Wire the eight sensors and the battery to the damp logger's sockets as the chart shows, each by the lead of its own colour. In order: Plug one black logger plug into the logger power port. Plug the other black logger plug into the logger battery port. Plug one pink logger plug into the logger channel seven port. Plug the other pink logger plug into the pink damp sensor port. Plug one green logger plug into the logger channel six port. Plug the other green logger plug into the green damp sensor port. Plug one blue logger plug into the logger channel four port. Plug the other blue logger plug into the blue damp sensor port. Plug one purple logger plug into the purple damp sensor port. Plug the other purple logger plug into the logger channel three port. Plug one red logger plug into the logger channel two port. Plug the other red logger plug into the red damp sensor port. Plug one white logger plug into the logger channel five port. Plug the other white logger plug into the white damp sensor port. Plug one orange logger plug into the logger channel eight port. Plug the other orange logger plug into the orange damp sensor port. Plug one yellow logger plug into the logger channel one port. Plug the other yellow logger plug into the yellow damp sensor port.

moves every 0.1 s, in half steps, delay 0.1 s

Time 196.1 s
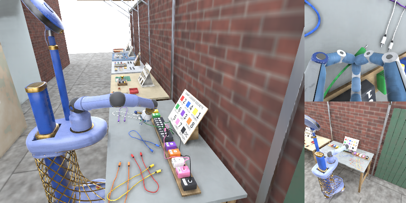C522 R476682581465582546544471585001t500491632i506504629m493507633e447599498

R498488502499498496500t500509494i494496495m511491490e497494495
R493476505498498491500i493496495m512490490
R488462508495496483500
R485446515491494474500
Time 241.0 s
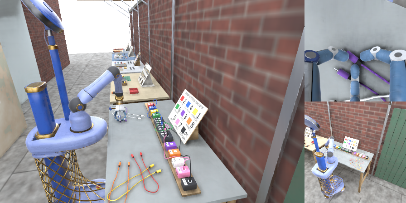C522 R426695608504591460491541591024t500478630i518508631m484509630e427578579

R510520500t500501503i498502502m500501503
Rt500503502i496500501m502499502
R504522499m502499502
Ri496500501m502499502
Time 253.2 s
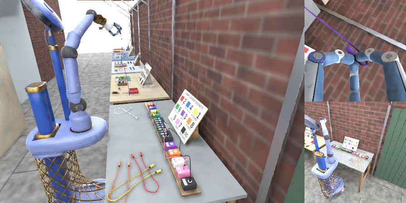C522 R437507631563540567538409519003t500489629i510504635m494501632e372537536

hold
hold
hold
hold
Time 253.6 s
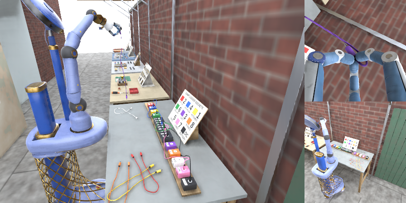C522 R437507631563540567538409519003t500489629i510504635m494501632e372537536

hold
hold
hold
hold
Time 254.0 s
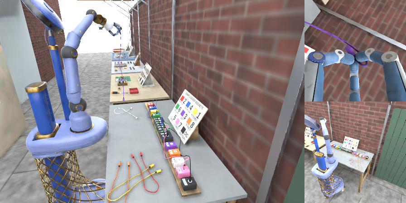C522 R437507631563540567538409519003t500489629i510504635m494501632e372537536

hold
hold
hold
hold
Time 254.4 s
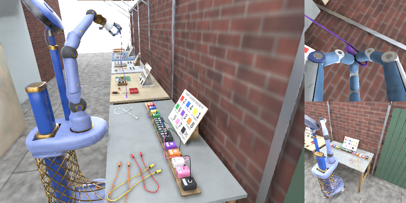C522 R437507631563540567538409519003t500489629i510504635m494501632e372537536

hold
hold
hold
hold
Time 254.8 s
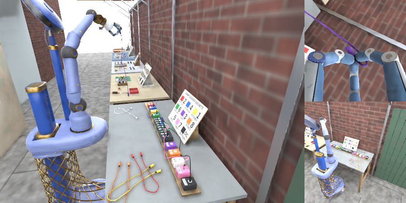C522 R437507631563540567538409519003t500489629i510504635m494501632e372537536

hold
hold
hold
hold
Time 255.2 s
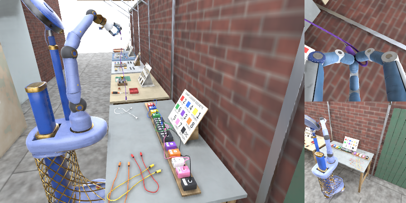C522 R437507631563540567538409519003t500489629i510504635m494501632e372537536

hold
hold
hold
hold
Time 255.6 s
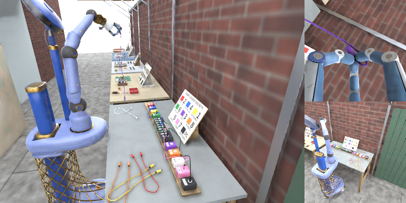C522 R437507631563540567538409519003t500489629i510504635m494501632e372537536

hold
hold
hold
hold
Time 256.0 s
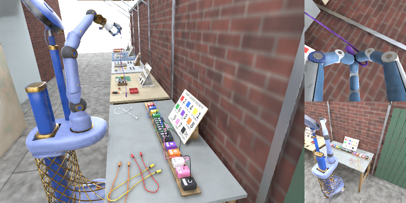C522 R437507631563540567538409519003t500489629i510504635m494501632e372537536

hold
hold
hold
hold
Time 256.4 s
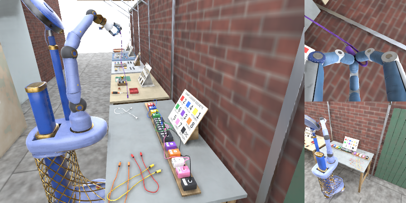C522 R437507631563540567538409519003t500489629i510504635m494501632e372537536

hold
hold
hold
hold
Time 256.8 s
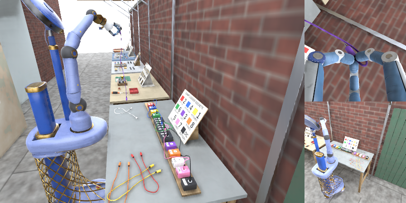C522 R437507631563540567538409519003t500489629i510504635m494501632e372537536

hold
hold
hold
hold
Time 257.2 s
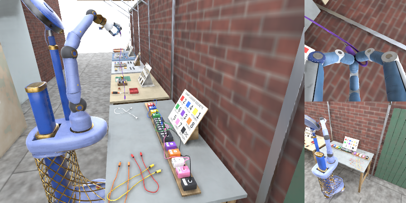C522 R437507631563540567538409519003t500489629i510504635m494501632e372537536

hold
hold
hold
hold
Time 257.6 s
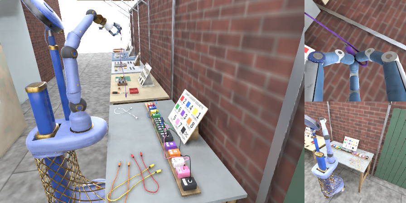C522 R437507631563540567538409519003t500489629i510504635m494501632e372537536

hold
hold
hold
hold
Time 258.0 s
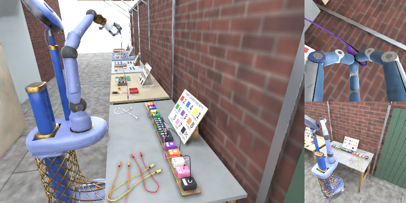C522 R437507631563540567538409519003t500489629i510504635m494501632e372537536

hold
hold
hold
hold
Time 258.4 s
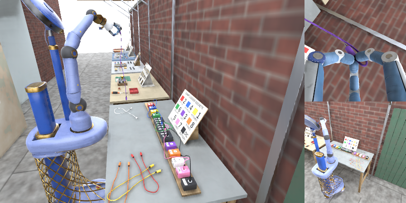C522 R437507631563540567538409519003t500489629i510504635m494501632e372537536

hold
hold
hold
hold
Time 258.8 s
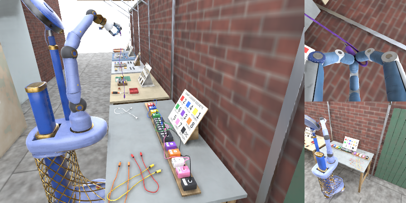C522 R437507631563540567538409519003t500489629i510504635m494501632e372537536

hold
hold
hold
hold
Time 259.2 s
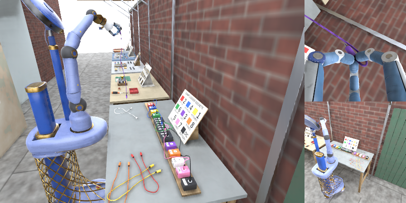C522 R437507631563540567538409519003t500489629i510504635m494501632e372537536

hold
hold
hold
hold
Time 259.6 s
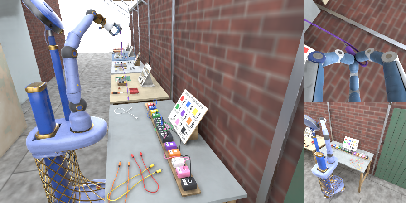C522 R437507631563540567538409519003t500489629i510504635m494501632e372537536

hold
hold
hold
hold
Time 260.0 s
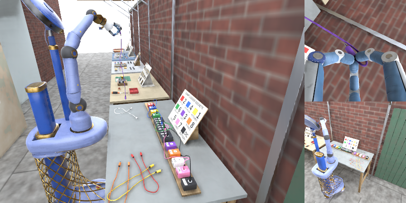C522 R437507631563540567538409519003t500489629i510504635m494501632e372537536

hold
hold
hold
hold
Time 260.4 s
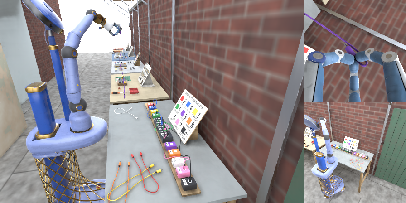C522 R437507631563540567538409519003t500489629i510504635m494501632e372537536

hold
hold
hold
hold
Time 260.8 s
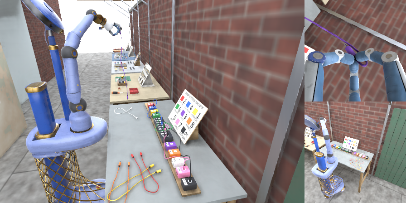C522 R437507631563540567538409519003t500489629i510504635m494501632e372537536

hold
hold
hold
hold
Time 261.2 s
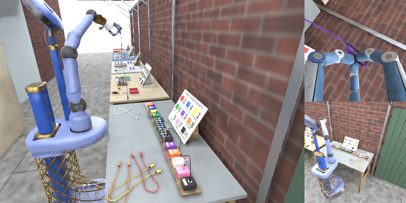C522 R437507631563540567538409519003t500489629i510504635m494501632e372537536

hold
hold
hold
hold
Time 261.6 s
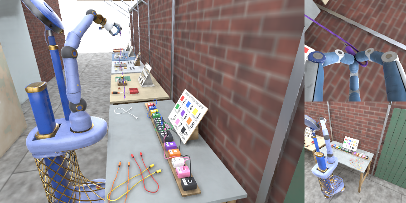C522 R437507631563540567538409519003t500489629i510504635m494501632e372537536

hold
hold
hold
hold
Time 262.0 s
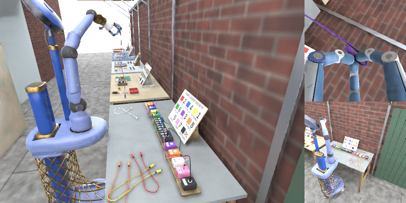C522 R437507631563540567538409519003t500489629i510504635m494501632e372537536

hold
hold
hold
hold
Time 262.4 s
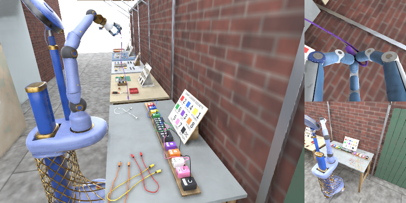C522 R437507631563540567538409519003t500489629i510504635m494501632e372537536

hold
hold
hold
hold
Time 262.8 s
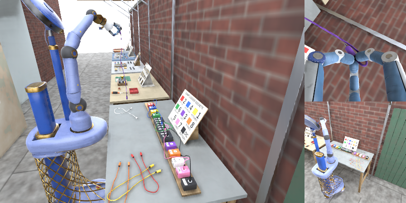C522 R437507631563540567538409519003t500489629i510504635m494501632e372537536

hold
hold
hold
hold
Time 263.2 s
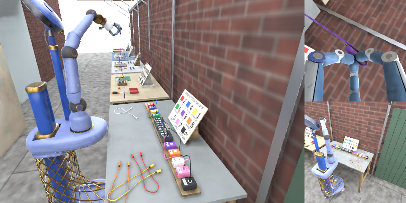C522 R437507631563540567538409519003t500489629i510504635m494501632e372537536

hold
hold
hold
hold
